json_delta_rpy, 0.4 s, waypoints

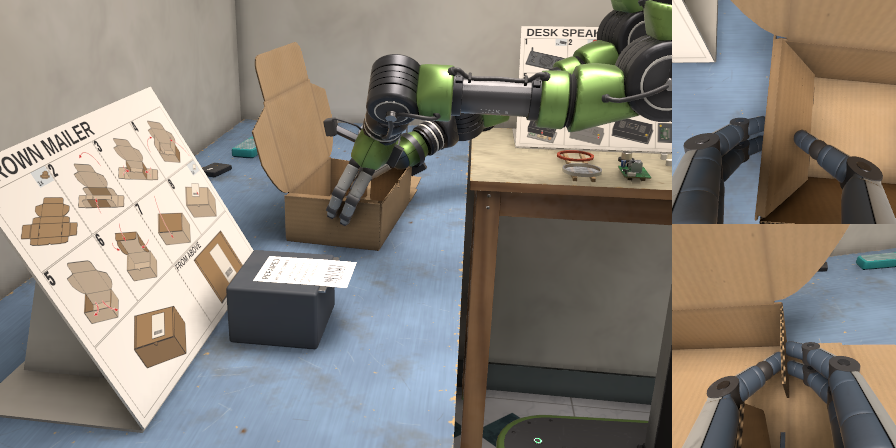R 545 -109 840, 85 -10 -51, -11 -99 -1, 0, tips 0 -6 144, 12 8 146, -12 8 146. L 541 117 859, 41 -6 -91, -18 -98 -2, 26, tips 0 19 142, 12 -24 145, -12 -24 145. Base. Camera 431 1221 1252, 10 -93 -35, -99 -11 -1

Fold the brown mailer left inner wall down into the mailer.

{"right": {"position": {"x": -0.2, "y": 0.5, "z": -4.2}, "rotation": {"roll": -0.3, "pitch": -0.6, "yaw": -0.5}, "thumb": {"thumb_x": 0.0, "thumb_y": 24.4, "thumb_z": -15.1}, "index": {"index_x": 0.0, "index_y": -19.7, "index_z": -9.5}, "middle": {"middle_x": 0.0, "middle_y": -20.5, "middle_z": -9.9}}, "left": {"position": {"x": -5.5, "y": 7.1, "z": -10.6}, "rotation": {"roll": 2.0, "pitch": -3.6, "yaw": 0.0}, "grip": 0.00, "thumb": {"thumb_x": 0.0, "thumb_y": -13.0, "thumb_z": -2.5}, "index": {"index_x": 0.0, "index_y": 22.0, "index_z": -5.4}, "middle": {"middle_x": 0.0, "middle_y": 20.0, "middle_z": -4.5}}}
